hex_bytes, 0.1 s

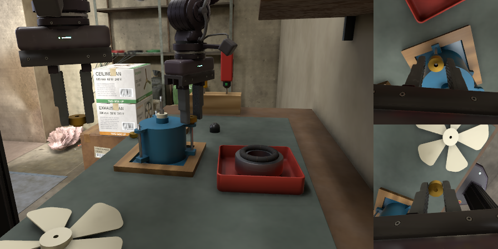R -160 105 413, 1 100 0, -95 0 -31, 22. L 6 166 622, 0 100 0, -62 0 -78, 33. Base. Camera 1131, -1 29 96, 100 3 0

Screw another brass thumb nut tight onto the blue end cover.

800800800800800800FFF8008008008037FE600B30800800800
